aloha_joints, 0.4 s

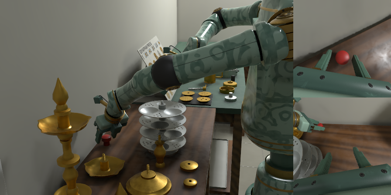R joints 85 55 -105 130 50 -70 -86, 455 -170 166, 60 22 -77, 34 -94 0, 60. L joints 79 6 -115 49 99 -32 -163, 633 26 32, 41 -33 -85, -63 -77 0, 58. Torso joints 388. Base. Camera 186 1117 593, 24 -91 -33, -97 -24 -4
[1.382, 0.110, -2.011, 0.848, 1.721, -0.565, -2.840, 0.53, 1.477, 0.962, -1.838, 2.275, 0.869, -1.223, -1.506, 0.55, 0.388, 0.000, 0.000, 0.000]

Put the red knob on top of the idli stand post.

[1.382, 0.109, -2.009, 0.845, 1.724, -0.568, -2.843, 0.22, 1.476, 0.962, -1.838, 2.275, 0.869, -1.223, -1.506, 0.55, 0.388, 0.000, 0.000, 0.000]
